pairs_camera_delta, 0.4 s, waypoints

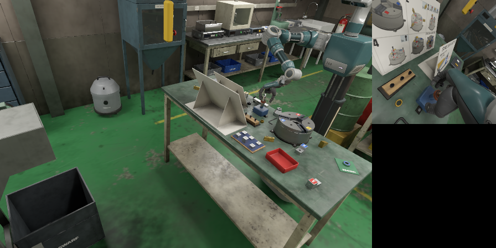R 514 -161 1421, -5 82 57, -75 -41 52, 46, tips 14 16 125, 24 77 126, 6 78 126, -10 40 64, -22 40 56. Base. Camera 1618, 6 -82 -58

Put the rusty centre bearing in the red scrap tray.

position x=+9 y=-50 z=+29 rotation rx=+0.5 ry=-5.0 rz=-4.0 grip=+1 thumb thumb_x=+0 thumb_y=+0 thumb_z=+0 index index_x=+0 index_y=+0 index_z=+0 middle middle_x=+0 middle_y=+0 middle_z=+0 ring ring_x=+0 ring_y=+0 ring_z=+2 little little_x=+1 little_y=-1 little_z=+4 | base forward=+0 left=+0 turn_left=+0.0
